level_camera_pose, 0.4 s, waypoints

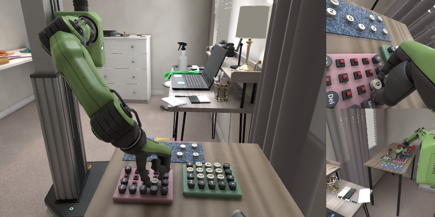R -19 395 490, 9 99 -10, 74 0 67, 14, tips 16 26 124, 15 66 125, 7 45 63, -10 43 56. Base. Camera 434, 0 37 93, 100 -1 0
R495599372509599490574500567014t500500500i500500500m500500500r500500500 B500500500

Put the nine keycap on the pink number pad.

R495595373509599490574500567015t500499500i500501500m500499505r500499504
